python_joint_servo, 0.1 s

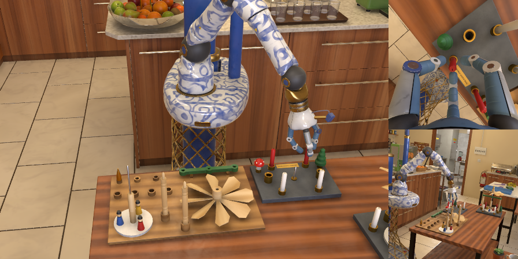R joints -35 34 12 104 2 27 96, 418 392 88, 10 28 -95, 60 -78 -16, 30, tips 0 -24 146, 20 12 146, -20 11 146. Torso joints 523. Base. Camera 1608 121 901, -84 -7 -53, -8 100 0
arm.servo_j([-0.607, 0.600, 0.210, 1.814, 0.028, 0.464, 1.675])
arm.gripper.move(0.030)
arm.move_thumb(0.000, -0.024, 0.146)
arm.move_index(0.020, 0.012, 0.146)
arm.move_middle(-0.020, 0.011, 0.146)
torso.move(0.523)
base.move(0.000, 0.000, 0.000)

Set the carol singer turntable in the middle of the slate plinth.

arm.servo_j([-0.599, 0.551, 0.213, 1.803, 0.038, 0.524, 1.674])
arm.gripper.move(0.048)
arm.move_thumb(0.000, -0.032, 0.147)
arm.move_index(0.028, 0.016, 0.147)
arm.move_middle(-0.028, 0.016, 0.147)
